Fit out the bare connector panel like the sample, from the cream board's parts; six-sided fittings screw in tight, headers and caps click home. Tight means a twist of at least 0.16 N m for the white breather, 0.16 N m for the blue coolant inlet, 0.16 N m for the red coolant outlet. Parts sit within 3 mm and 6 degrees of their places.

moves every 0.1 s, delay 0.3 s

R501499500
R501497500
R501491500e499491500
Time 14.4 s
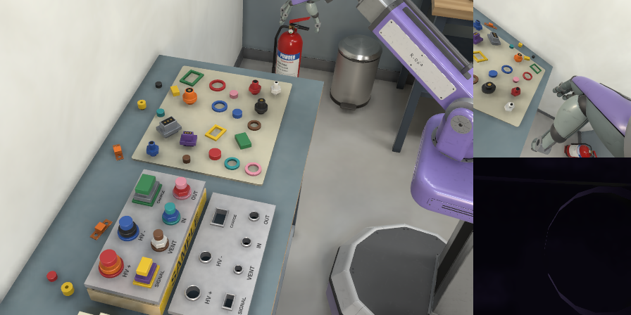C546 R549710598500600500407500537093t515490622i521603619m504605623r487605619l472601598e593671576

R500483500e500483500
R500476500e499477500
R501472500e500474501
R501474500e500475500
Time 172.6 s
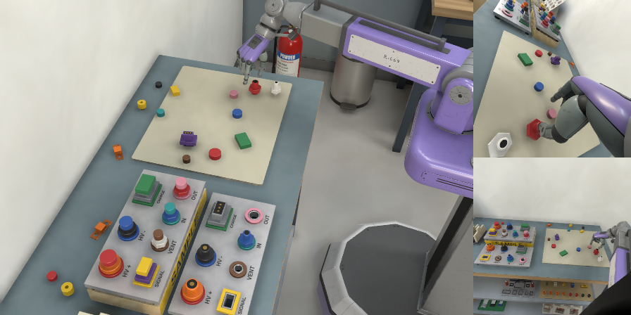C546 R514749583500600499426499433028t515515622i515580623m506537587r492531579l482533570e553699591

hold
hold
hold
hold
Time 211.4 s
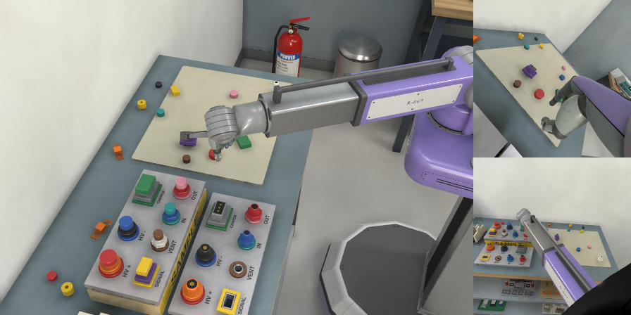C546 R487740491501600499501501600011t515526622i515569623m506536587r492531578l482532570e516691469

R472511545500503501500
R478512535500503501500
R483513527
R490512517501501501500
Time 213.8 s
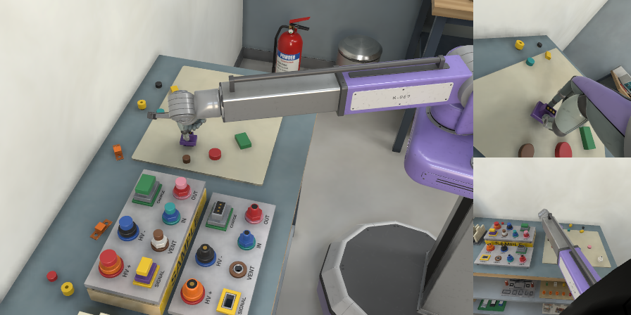C546 R465757523500600500509500600003t515531622i516562622m506537587r492531578l482532570e492705497

Rt501514496i501490498m500498496r500499496l502500497
Rt502518494i503483496m500498496l502499496
Rm500498496r500499496l502499496
Rt501517494i502485496m500498496r500499496l502499496
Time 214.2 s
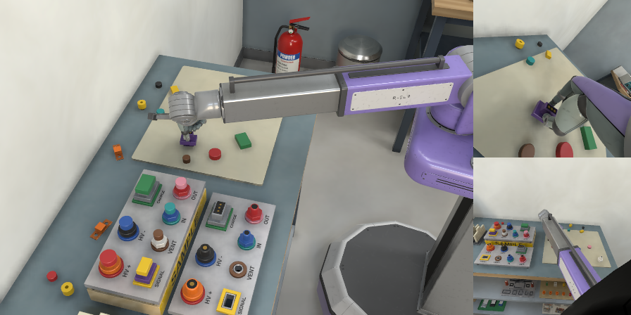C546 R465758523500600500509500600000t515535621i516562622m506536585r492531577l482532569e492706498

Rt502518494m500498496r500499496l501499496
Rm501499496r500499496l501499496
Rt502517494i502487496m501499496r500499496l501500497
R501498500m500499496r500499496l501500497
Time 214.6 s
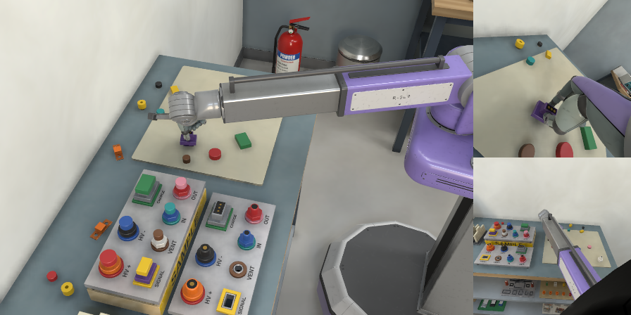C546 R465758523500600500509500600000t515535622i516560622m506534581r492530573l483530564e492706498

R501492500t502517493i502485496m500499496r500499496
R501483500m500499496r500499496l500501498
R503472494500498500500i503483495m500500496r500500496
R505464485500495500500
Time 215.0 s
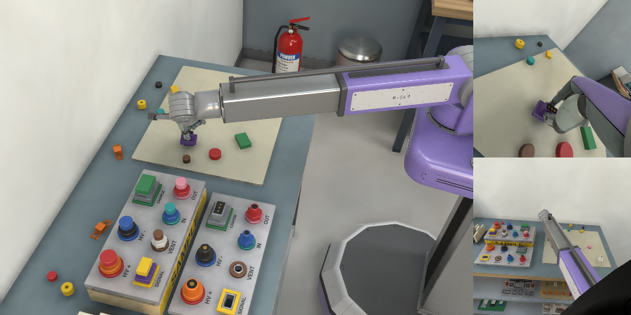C546 R465757523500600500509500600000t515537622i516562622m507532575r492529568l484530559e492705497

R508462469500490500500
R512463453500486500500m500500498r499500497l501500499
R515469442500482500500
R517477436500480500500
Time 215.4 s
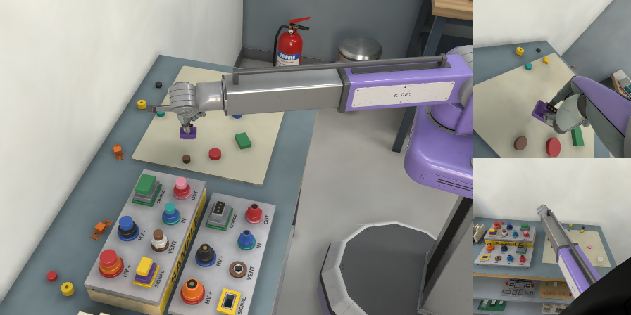C546 R466746518500600500504500600000t515536622i516562622m507532572r492528565l483531558e493697495

R517484433499480500500
R517488433499480500500
R517492431499479500500
R517495432499479500500
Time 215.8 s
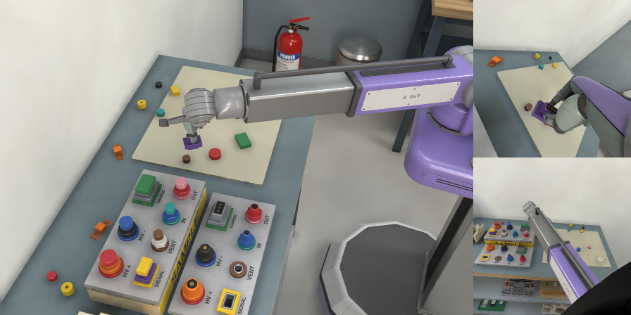C546 R472734494500600501478499598000t515536622i516562622m507532570r492528564l483530556e505686477

R517497431499478500500
R517499431499478500500t503517493r500501499
R517502432499479500500
R517504432499479500500
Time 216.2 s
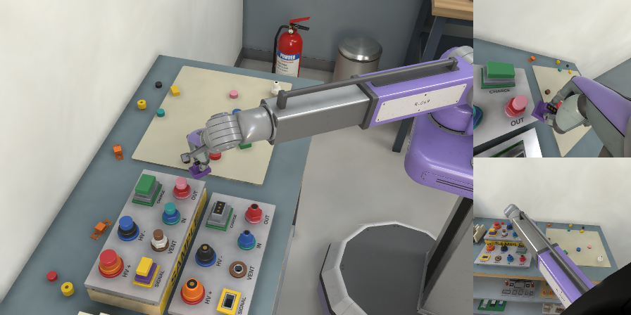C546 R479732465500600501450500587000t515536622i516562622m507532570r492528564l483530556e518684456

R517506432499479500500
R517507432499479500500
R517510432499479500500
R516513434499479500500
